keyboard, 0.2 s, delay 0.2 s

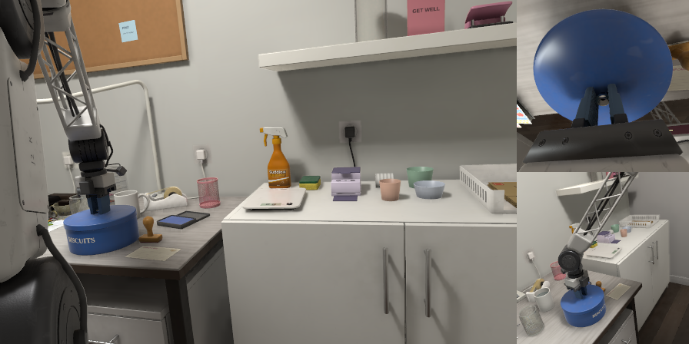R -491 271 1037, 0 100 0, 96 0 -26, 19. Camera 375, -2 19 98, 100 8 0

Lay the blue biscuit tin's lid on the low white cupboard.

> r19 x19
